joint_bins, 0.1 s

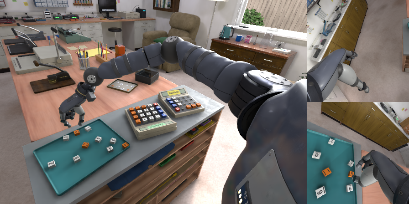R joints 97 52 -118 76 112 -33 -18, 647 -326 70, 0 0 -100, 86 51 0, 14, tips 15 26 124, 15 67 125, 7 44 74, -10 40 67, -22 39 60. L joints 87 51 -60 120 68 -99 61, 503 197 294, 0 0 -100, -100 0 0, 96, tips 15 12 123, 21 -106 124, 4 -106 125, -13 -107 122, -28 -104 102. Torso joints 616. Base. Camera 255 123 534, 13 -83 -55, -98 -19 6

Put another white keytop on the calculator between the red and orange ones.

132 120 120 122 138 131 125 37 128 128 128 128 128 128 128 128 128 128 128 128 128 128 128 130 127 129 127 130 126 128 255 128 128 128 128 128 128 128 128 128 128 128 128 128 128 128 125 128 128 128
